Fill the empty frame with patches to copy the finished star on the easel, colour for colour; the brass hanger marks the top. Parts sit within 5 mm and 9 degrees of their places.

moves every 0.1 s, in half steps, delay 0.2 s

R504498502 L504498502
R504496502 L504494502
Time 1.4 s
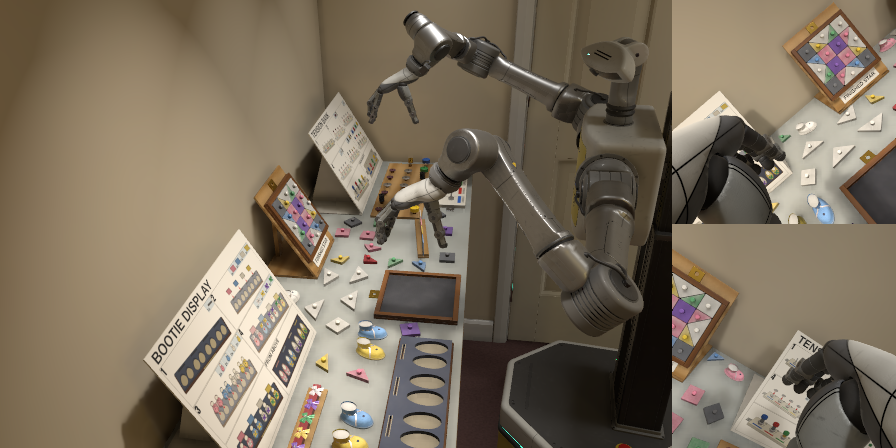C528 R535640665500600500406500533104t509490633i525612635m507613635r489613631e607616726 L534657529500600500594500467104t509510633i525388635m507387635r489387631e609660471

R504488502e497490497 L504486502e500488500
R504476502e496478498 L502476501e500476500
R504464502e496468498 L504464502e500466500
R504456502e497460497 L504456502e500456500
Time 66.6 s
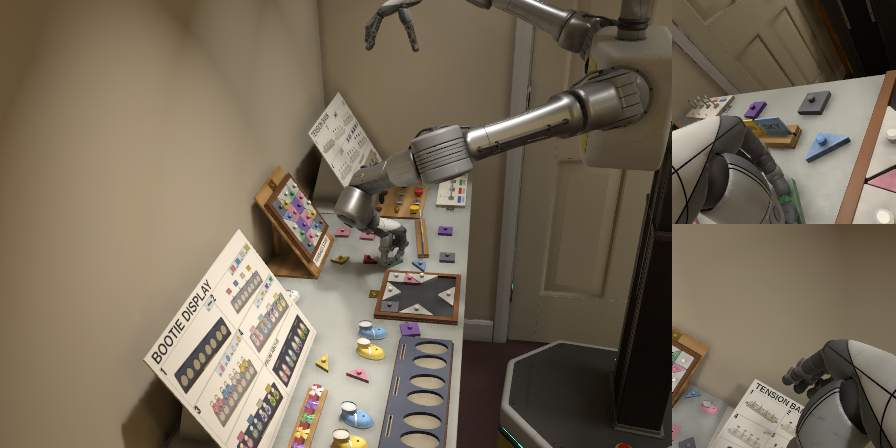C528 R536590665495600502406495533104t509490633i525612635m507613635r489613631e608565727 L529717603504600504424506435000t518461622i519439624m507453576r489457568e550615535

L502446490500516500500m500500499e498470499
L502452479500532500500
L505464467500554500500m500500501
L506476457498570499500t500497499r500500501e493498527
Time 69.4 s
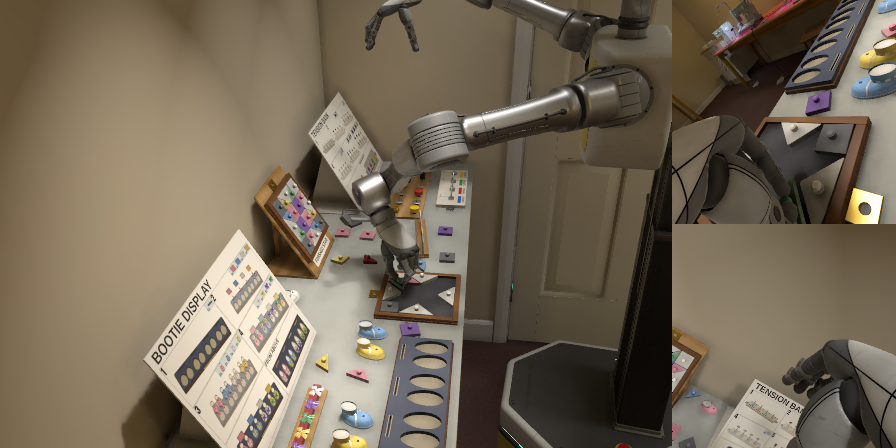C528 R536590665495600502406495533104t509490633i525612635m507613635r489613631e607565727 L530713572504600496439506579000t518461622i519438624m507453575r489456567e549609538

L498506504
L498504504
L498502504
L501500503
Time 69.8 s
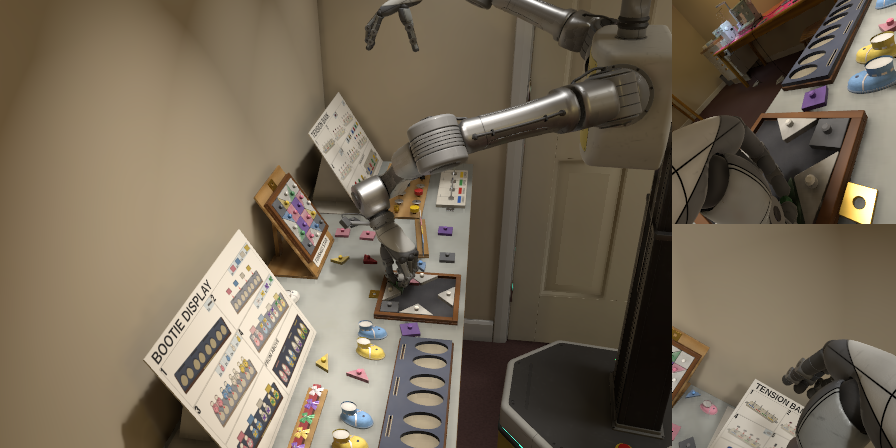C528 R536590665495600502406495533104t509490633i525612635m507613635r489613631e607565727 L530715572504600496439506579000t518461622i519438624m507453575r489456567e549611539

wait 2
Lt500499500i500501500
Lt500499500i500500501
L502498501t500501500i500499500
hold
Lt500501500i500499500
L502494501t500502500i500498500
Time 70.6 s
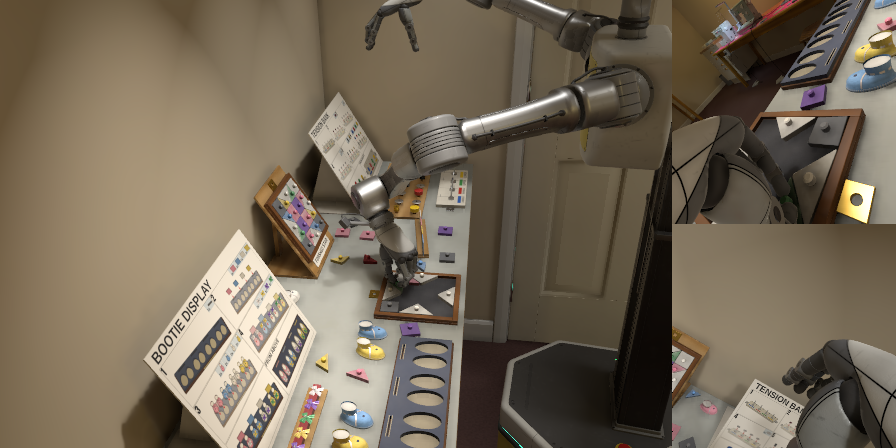C528 R536590665495600502406495533104t509490633i525612635m507613635r489613631e607565727 L529715572504600496439505579001t518462623i519437624m507453575r489456567e549611539

L504476502t499506500i499494500
L507458503t499508499i499491499m500500502r500500502
L521452518r500501503
L538458534500502500500m500500502r500501503e494476513
L557468559500504500500t500501500m500500503e490482533
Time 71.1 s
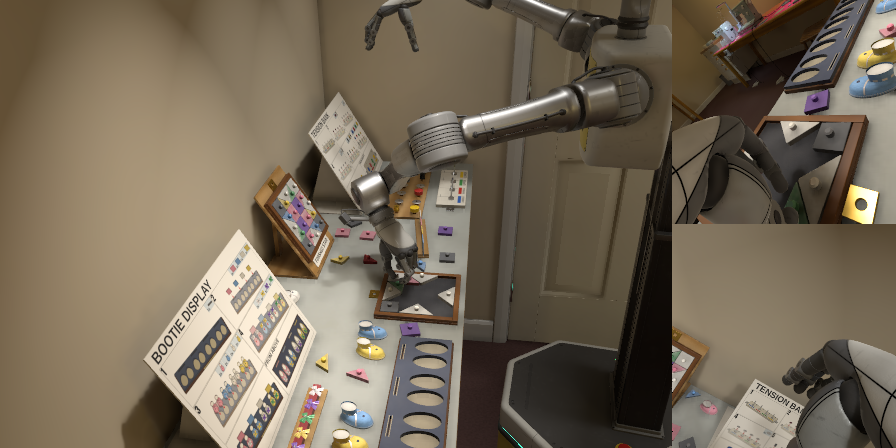C528 R536590665495600502406495533104t509490633i525612635m507613635r489613631e607565727 L530709573503600496438505579011t516469622i518430624m507453576r489456568e549607537

L573478579498504499500r500500501
L577486590499504497500m500500502
L575494595501506498500
L571498598501506498500e490520585
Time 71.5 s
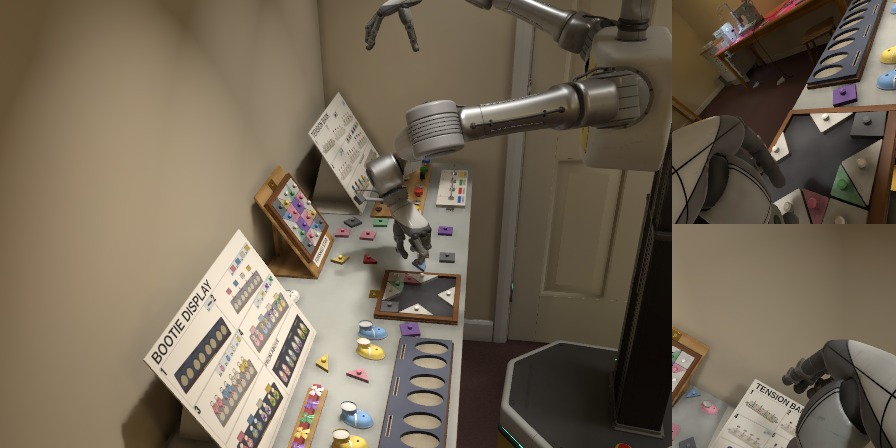C528 R536590665495600502406495533104t509490633i525612635m507613635r489613631e607566727 L543703586503600495441505580014t516471622i518427623m507453579r489457571e547605545

L567500603501506498500e493520593
L563500606500504500500e498520597
L558500608500504500500e503522599
L551504609501506498500e510530602
